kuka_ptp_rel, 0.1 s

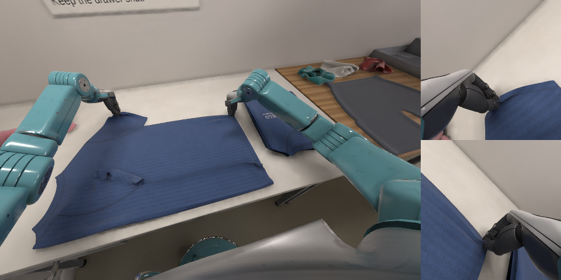R joints 60 37 -45 93 35 -77 38, 628 -240 843, 0 0 -100, 100 0 0, 0, tips 15 38 125, 22 49 125, 5 48 126. L joints 78 16 -37 43 33 -64 12, 748 260 855, -1 0 -100, -100 0 1, 0, tips 14 -39 125, 22 -50 126, 3 -48 126. Torso joints 227. Base. Head -15 52. Camera 175 -19 1274, 59 -16 -79, -26 -97 0

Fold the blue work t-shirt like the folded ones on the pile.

R: PTP_REL {A1 0.24, A2 0.29, A3 0.25, A4 0.73, A5 0.35, A6 -0.75, A7 0.09}
L: PTP_REL {A1 0.34, A2 0.73, A3 0.17, A4 2.60, A5 0.07, A6 -2.82, A7 0.73}
